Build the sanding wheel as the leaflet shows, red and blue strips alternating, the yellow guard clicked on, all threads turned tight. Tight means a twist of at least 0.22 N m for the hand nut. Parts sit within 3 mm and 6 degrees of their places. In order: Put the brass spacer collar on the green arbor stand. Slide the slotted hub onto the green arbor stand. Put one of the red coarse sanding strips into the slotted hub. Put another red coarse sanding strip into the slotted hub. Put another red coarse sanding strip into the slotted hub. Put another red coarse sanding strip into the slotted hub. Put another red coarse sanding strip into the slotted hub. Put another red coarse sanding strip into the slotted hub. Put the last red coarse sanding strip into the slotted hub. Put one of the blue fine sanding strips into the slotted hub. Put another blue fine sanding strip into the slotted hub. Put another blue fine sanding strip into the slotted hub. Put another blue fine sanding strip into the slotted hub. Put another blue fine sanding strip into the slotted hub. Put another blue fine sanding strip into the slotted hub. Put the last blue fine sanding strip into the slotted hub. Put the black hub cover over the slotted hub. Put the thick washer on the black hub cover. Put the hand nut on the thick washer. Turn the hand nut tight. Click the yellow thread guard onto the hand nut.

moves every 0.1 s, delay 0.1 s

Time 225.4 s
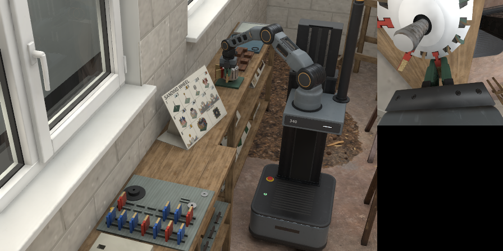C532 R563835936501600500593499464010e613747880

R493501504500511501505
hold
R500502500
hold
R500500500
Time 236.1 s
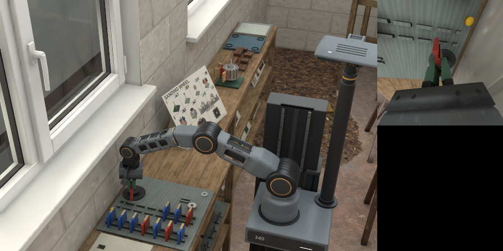C532 R448832669497600501400497491009e524751642

R547474521501451498500
R547475521501451498500
R547475522501451498500
R547475522501451498500
R546476522501452498500
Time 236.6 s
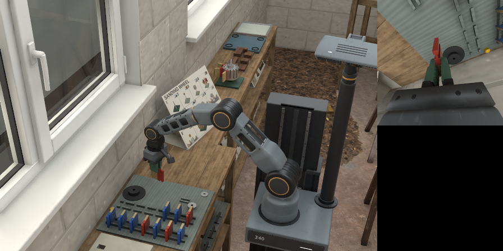C532 R473818680498600500446499416009e541729645

R545476521501453498500
R539479519501459499500
R532483515501466499500
R523488511501475499500
R515492508500483499500
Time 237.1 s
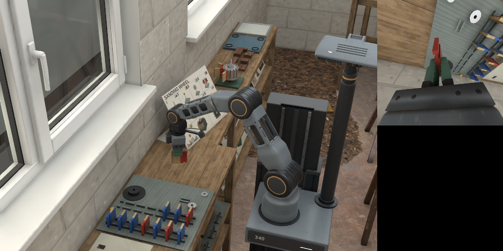C532 R495806690499600500522500402009e556718645

R508496504500491499500
hold
hold
hold
hold
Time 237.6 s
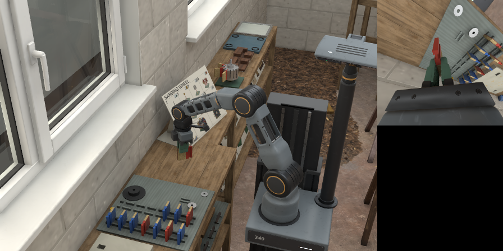C532 R499804692500600500537500407009e558717645

hold
B499500500
B495500500
B490500500
B485500500
B479500500
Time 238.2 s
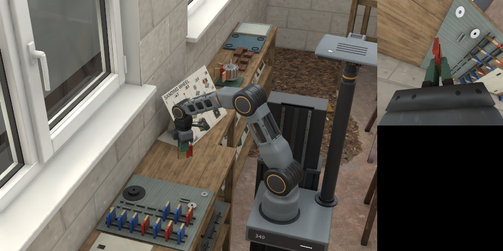C532 R500804695500600500537500407009e559717647

B473500500
B468500500
B464500500
B459500499
B455500499
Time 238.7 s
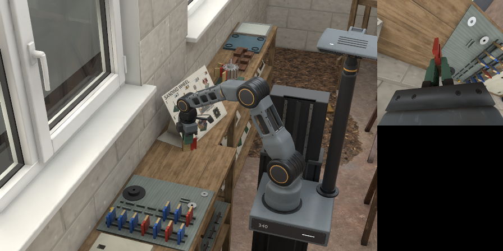C532 R505804710500600500537500407009e564717661

B449500500
B445500500
B442500500
B440500499
B436500499
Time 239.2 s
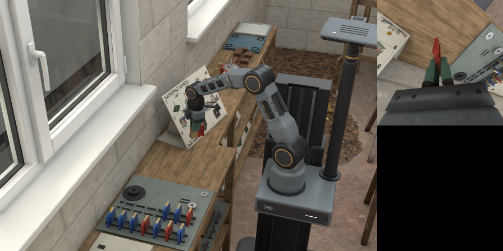C532 R514804738500600500537500407009e572717688

B433500500
B431500500
B428500500
B426500499
B426500499
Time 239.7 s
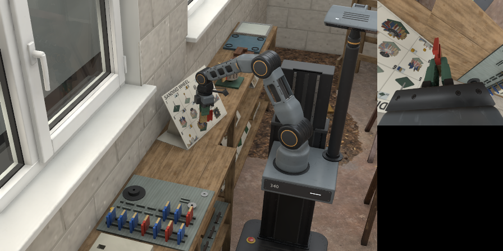C532 R525804773500600500537500407009e584717722

B425500500
B425500500
B424500500
B425500499
B426500499
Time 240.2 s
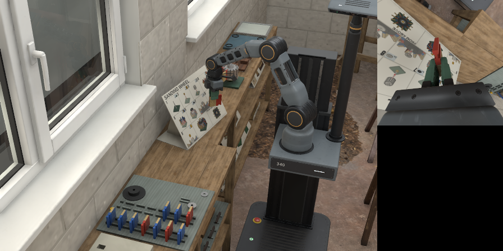C532 R538804812500600500537500407009e596717761

B428500499
B428500500
B430500500
B433500500
B435500500
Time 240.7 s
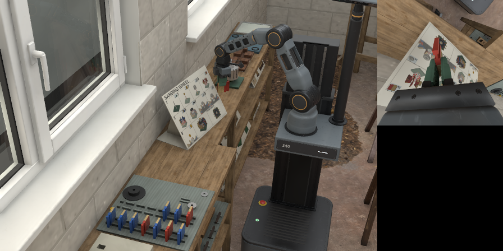C532 R550804848500600500537500407009e608717798

B438500500
B443500499
B446500499
B449500500
B454500500
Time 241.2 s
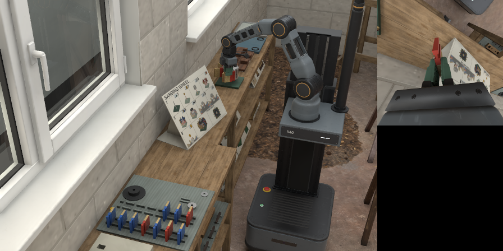C532 R560804878500600500536500407009e619717828

B459500500
B463500500
B468500500
B473500500
B479500500
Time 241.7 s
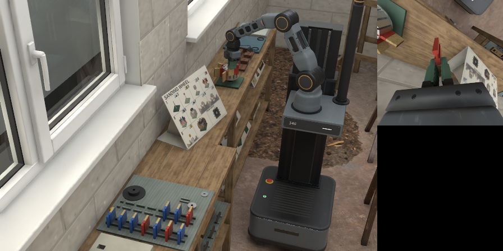C532 R567804898500600500536500407009e625717849

B484500500
B489500500
hold
hold
hold
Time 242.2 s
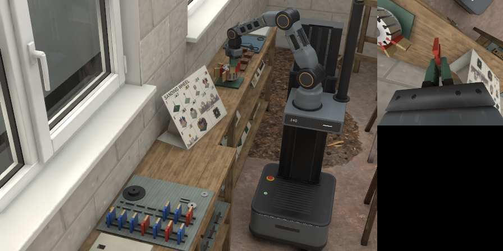C532 R569804904500600500536500407009e628717856

hold
R501502506500493500500
R503505512500484500500
R505508519500474500500
R507510526501465500500
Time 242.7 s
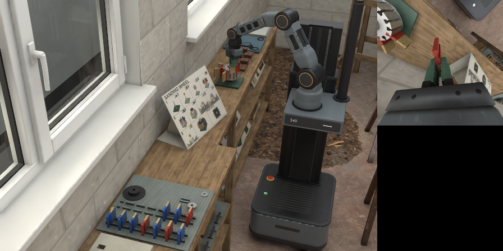C532 R569806907500600500551500414009e627718858

R507512531501458500500
R508514534501454499500
R509515535501452499500
R509514535500452500500
R508512532500457500500
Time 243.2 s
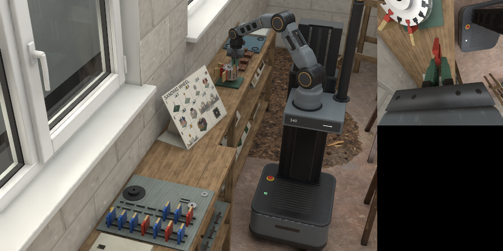C532 R573813924501600500598499479009e625724867

R507511527501463500500
R505508520501472500500
R503505513501482500500
R501502506500491500500
R500500501500497500500
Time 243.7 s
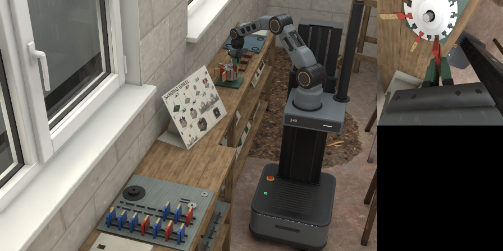C532 R576817936500600500595500531009e624731876

R500500500
hold
R500501500
R501506500500498500500
R502513500500497500500
R501523500
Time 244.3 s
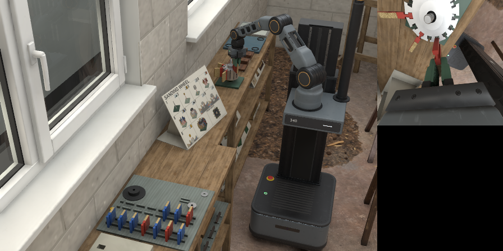C532 R576819936500600500594500534009e624732876

R500530499500500500500
R499531499500502500500
R499527499500502500510
R499518499500502500505
R500508499
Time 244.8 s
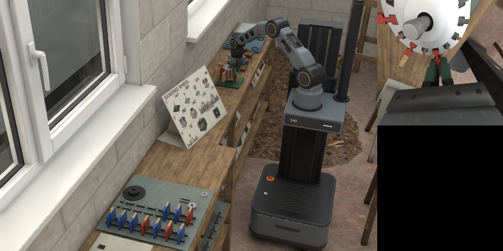C532 R576833936500600500595500533009e621737880

R500502499500500500500
hold
hold
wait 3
R500490499
R499481497500502500512
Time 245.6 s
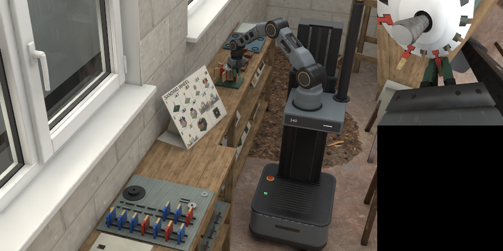C532 R576835936500600500595500532014e620738880

R497480487500507500500
R495485475500513500500
R492490460500521500500
R490494447499528500500
R488498439499533500500
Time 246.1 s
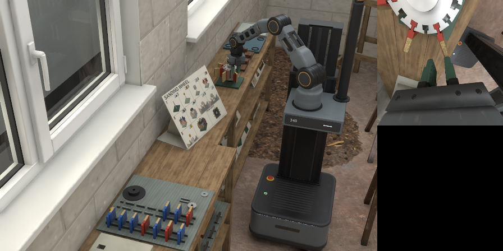C532 R574826925500600501599500513026e622730872

R487500436499535500500
R487502434499535500500
R487503433499535501500
R487504433499535501500
R487505434499536500500
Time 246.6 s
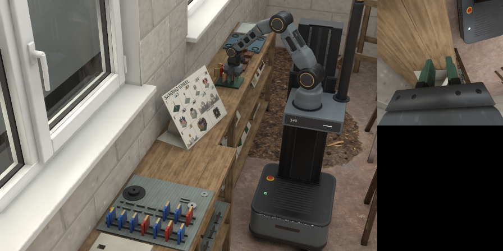C532 R567826891500600500588500452026e621721856

R486505434499536500500
R486504433499536500500
R487505434499535500500
R487505434499535500500
R487505433499535500500
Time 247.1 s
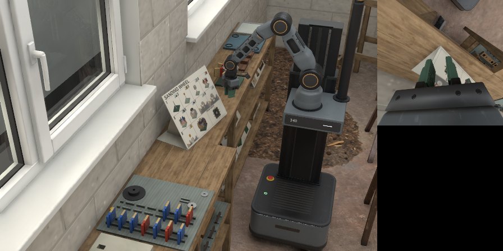C532 R561829856500600501540500408026e618718841

R487505433499535500500
R486505434499535501500
R486505434499535501500
R486505434499535500500
R486505433498535500500
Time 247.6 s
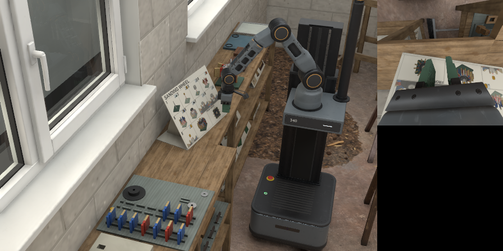C532 R554831821500600501476501403026e613721826

R486505433499535500500
R487505433499536500500
R487506433499536500500
R486506434499535500500
R486505433499535500500
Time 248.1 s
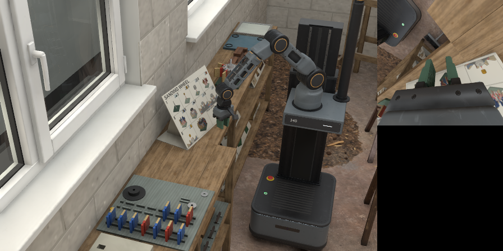C532 R547834785501600501421501439026e607730809

R486505433499535500500
R487505434499535501500
R487505434499535501500
R488505440499532500500
R489505447499528500500
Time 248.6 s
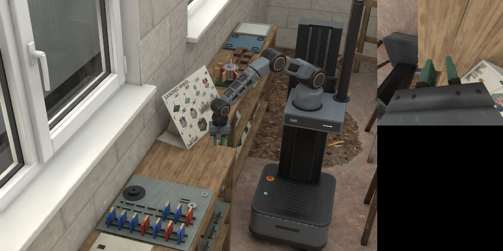C532 R540836750500600501400500499026e603747791

R492504461499521500500
R495503475499513500500
R496501488499507500500
R498501496
hold
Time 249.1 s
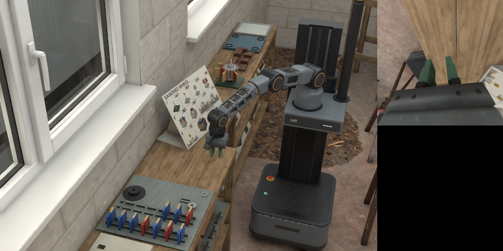C532 R537838732501600500405501532026e601766782

R500500500
hold
B505500500
B514500500
B525500500
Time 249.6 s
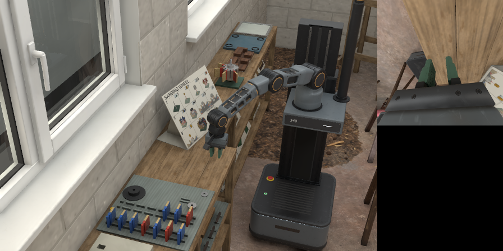C532 R536838731500600500405501533026e600766782

B534500500
B543500500
B551500501
B557500501
B563500501
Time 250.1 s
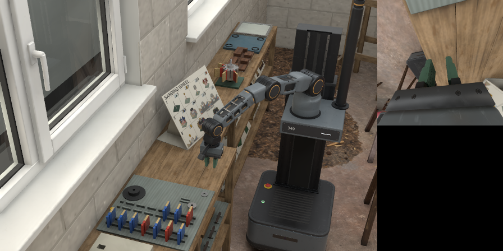C532 R529838710500600500405501532026e594766763

B566500500
B568500500
B569500500
B568500501
B565500501
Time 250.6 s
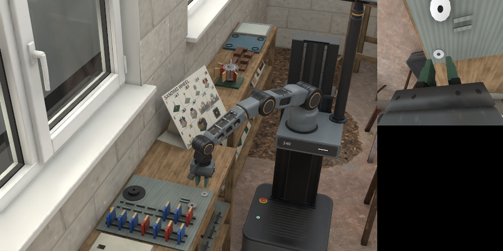C532 R518838675501600500405501532026e583766729

B561500500
B554500500
B547500500
B539500500
B530500500
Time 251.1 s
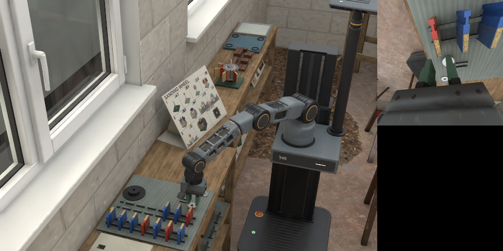C532 R509838647501600500405501532026e573766700

B520500500
B510500500
hold
hold
R500507500
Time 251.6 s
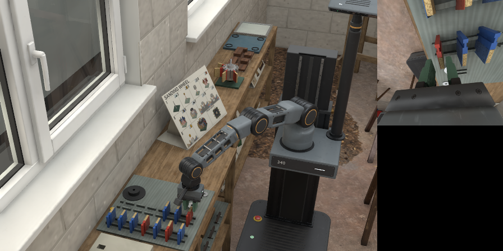C532 R507838640501600500405501532026e570766691

R499513500500501500474
R499516500
R499513501
R499508501
hold
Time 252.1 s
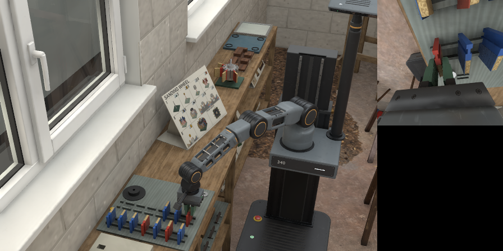C532 R506844640501600500406501533010e570770690

hold
hold
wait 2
R501492501
R501483505500501500500
R503478516500504500500
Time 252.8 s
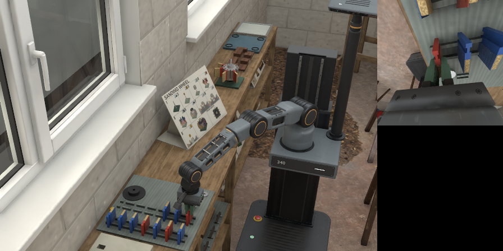C532 R506842641500600500406500533009e570769691

R507480530500507500500
R511483546500510500500
R513487556501512499500
R514491561501513499500
R515494562501514499500
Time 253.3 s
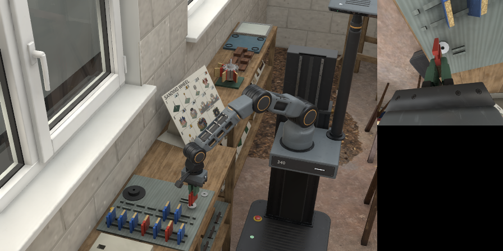C532 R511833662500600500412501548009e573745701

R515495563500514500500
R515496562500513500500
R515497562501513499500
R515498562501513499500
R514498562501514500500
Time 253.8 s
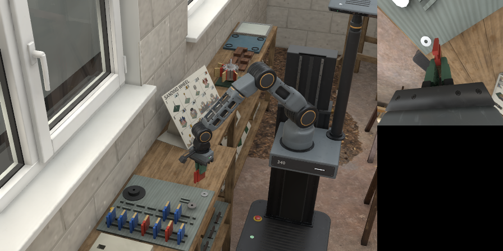C532 R519831695501600499427501569009e579728717

R514498563501514500500
R514498563501513499500
R514498562500513499500
R514498558501513500500
R512499553501512500500
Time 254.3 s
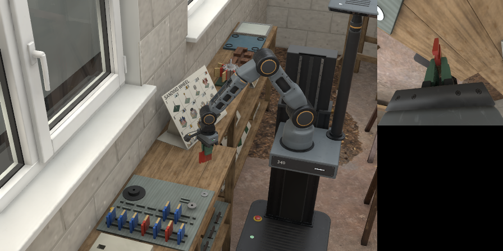C532 R527830728501600499447501585009e585720733

R509499540501508500500
R505500527501505500500
R502500513501503500500
R501500504
hold
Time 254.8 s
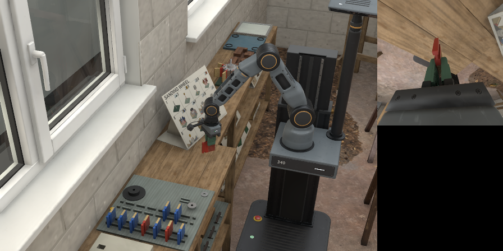C532 R531829744500600500457500590009e588717741

hold
hold
hold
R499500499
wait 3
B498500500
B492500500
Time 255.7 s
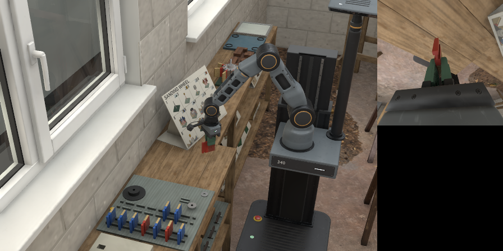C532 R531829744500600500457500590009e588717741

B483500500
R500500501 B472500500
B463500500
R500500501499500500500 B455500499
B448500499
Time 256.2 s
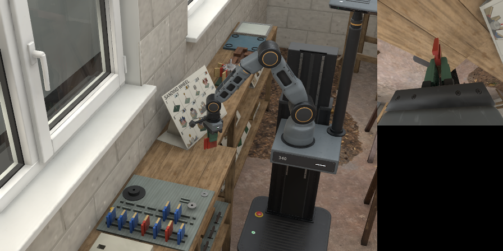C532 R534830754500600500457500590009e591717751

B442500499
B437500500
B433500500
B431500499
B431500499
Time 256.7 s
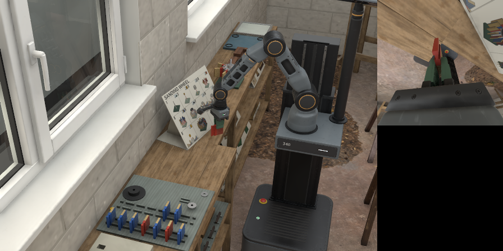C532 R544830784500600500457501590009e601717781

B431500499
B432500500
B435500500
B441500499
B447500499
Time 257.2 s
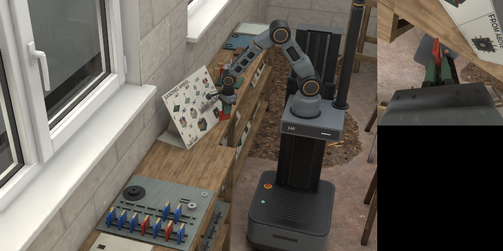C532 R556830820500600499457501590009e613717816

B453500499
B461500500
B470500500
B480500500
B489500500
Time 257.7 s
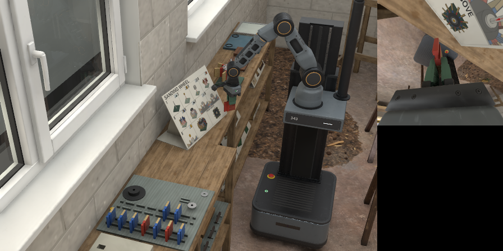C532 R563830842500600499458501591009e620717839

hold
hold
hold
R503498511500502500500
R506495525500505500500
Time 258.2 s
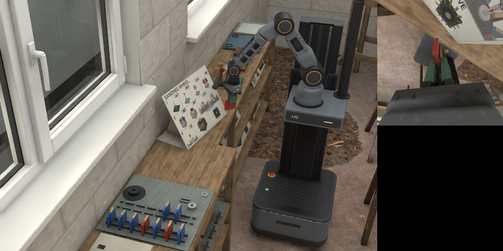C532 R564830844500600500458501591009e621717841

R510491541500509500500
R513489552500512500500
R516488559500513500500
R517487562501514500500
R516487563501514501500
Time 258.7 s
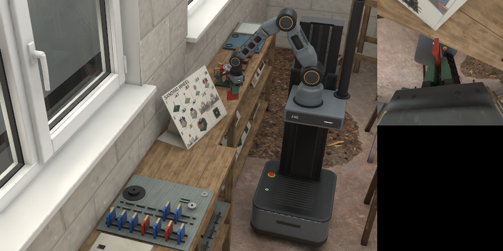C532 R569825867500600499474501596009e626715850

R516487564501514500500
R516488565501514500500
R516489564501514500500
R516489564501514500500
R516490563501514500500
